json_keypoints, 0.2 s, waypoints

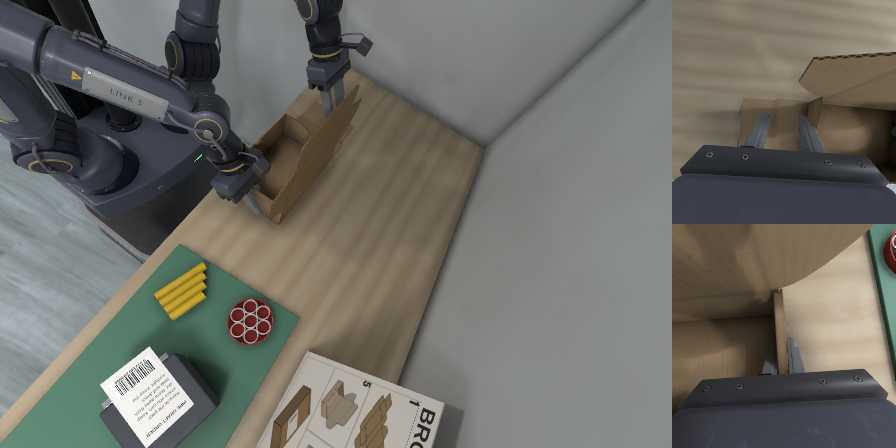R 488 -33 814, 49 3 -87, 8 -100 0, 9. L 474 253 900, 44 -1 -90, 7 -100 5, 41. Base. Camera 688 -296 1461, -6 47 -88, 80 55 24
{"right": {"points": [429.1, -36.9, 918.2, 486.6, -18.4, 813.6, 488.9, -47.1, 813.7]}, "left": {"points": [421.3, 254.7, 1007.5, 476.5, 222.9, 901.3, 472.1, 283.8, 898.4]}, "base": [0.0, 0.0, 0.000]}

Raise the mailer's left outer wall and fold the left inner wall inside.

{"right": {"points": [433.3, -70.8, 917.1, 491.6, -53.5, 812.9, 493.7, -79.5, 812.9]}, "left": {"points": [439.2, 254.7, 1000.1, 477.5, 217.7, 888.0, 473.5, 281.0, 883.8]}}
